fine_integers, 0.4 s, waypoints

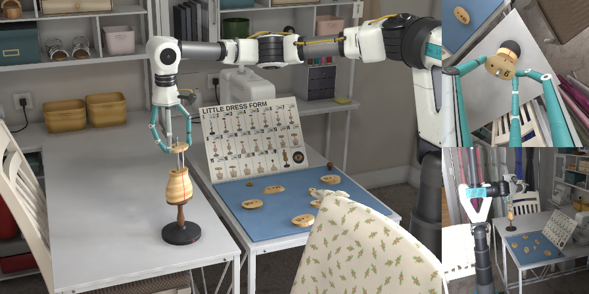R 655 -412 1076, 1 -2 -100, 92 38 0, 45, tips 0 -78 200, 4 2 200, -4 2 200. Base. Camera 965 1018 1698, -29 -87 -39, -95 32 -1
65455,-41166,107579,17341,25964,-121,4516,0,-7753,19979,409,161,19989,-437,245,19983,0,0,0

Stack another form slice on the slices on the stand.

65414,-41173,101448,17337,25952,-111,4544,0,-6792,20134,-877,-533,19466,848,-457,19382,0,5,0
